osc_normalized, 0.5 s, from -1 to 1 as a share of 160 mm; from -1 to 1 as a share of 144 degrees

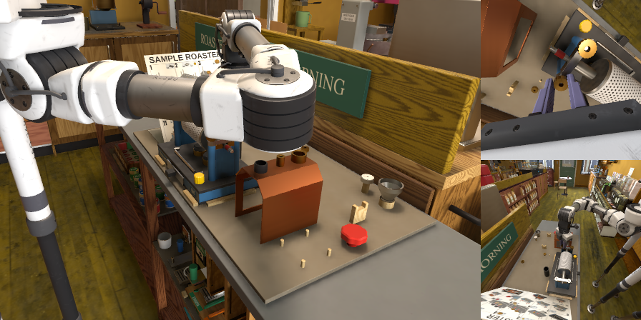R 577 161 176, 0 1 -100, -89 46 0, 23. Base. Camera 395 -601 494, 22 86 -46, 97 -24 2

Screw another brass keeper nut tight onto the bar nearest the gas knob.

[0.001, 0.002, -0.001, 0.000, 0.004, -0.435, 0.67, 0.000, 0.000, 0.000]
